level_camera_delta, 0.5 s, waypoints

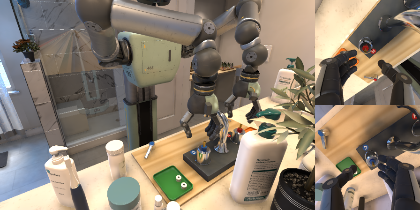R 137 317 466, 2 100 3, 100 -2 7, 51, tips 0 -35 144, 23 34 146, 0 33 146, -23 33 147. L 327 318 588, -1 100 2, -96 -2 29, 51, tips 0 35 145, 23 -33 146, 0 -33 147, -23 -33 147. Base. Camera 467, -1 41 91, 100 1 0

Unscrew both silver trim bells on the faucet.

R518501492497535500501t500500500i500499500r500500500 L498500479498524497501t500500500i500500500m500500500r500500500 B500500500
